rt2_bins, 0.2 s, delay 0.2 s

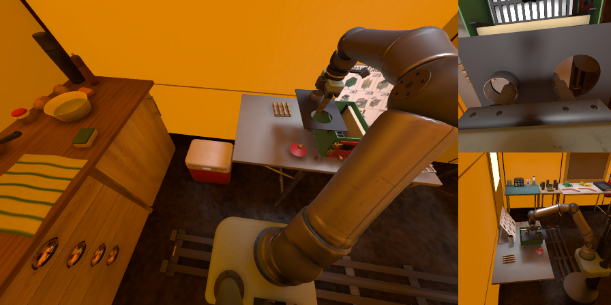R 581 -137 245, -2 1 -100, -100 -3 2, 58. Base. Camera 4 159 667, 56 8 -82, 13 -99 0

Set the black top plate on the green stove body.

0 115 103 120 127 128 130 144 128 128 128
